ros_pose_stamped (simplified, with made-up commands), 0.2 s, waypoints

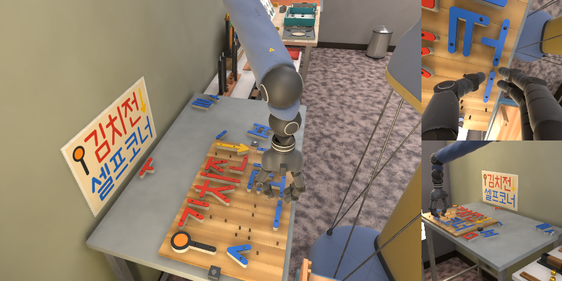R 514 98 71, -5 0 -100, -99 13 5, 24, tips 0 -25 176, 15 22 178, -15 23 178. Base. Camera 684 655 724, 4 -78 -62, -100 0 -5
pose: {position: {x: 0.5142, y: 0.0979, z: 0.0708}, orientation: {x: 0.658, y: -0.752, z: -0.019, w: 0.018}}
gripper: {position: 0.0244}
thumb: {thumb_x: 0.0000, thumb_y: -0.0245, thumb_z: 0.1763}
index: {index_x: 0.0152, index_y: 0.0223, index_z: 0.1782}
middle: {middle_x: -0.0152, middle_y: 0.0225, middle_z: 0.1777}
base: {forward: 0.0000, left: 0.0000, turn_left: 0.000}

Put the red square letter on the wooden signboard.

pose: {position: {x: 0.5001, y: 0.0370, z: 0.0729}, orientation: {x: 0.754, y: -0.656, z: -0.019, w: 0.023}}
gripper: {position: 0.0247}
thumb: {thumb_x: 0.0000, thumb_y: -0.0252, thumb_z: 0.1763}
index: {index_x: 0.0152, index_y: 0.0224, index_z: 0.1782}
middle: {middle_x: -0.0152, middle_y: 0.0235, middle_z: 0.1776}
base: {forward: 0.0000, left: 0.0001, turn_left: 0.001}
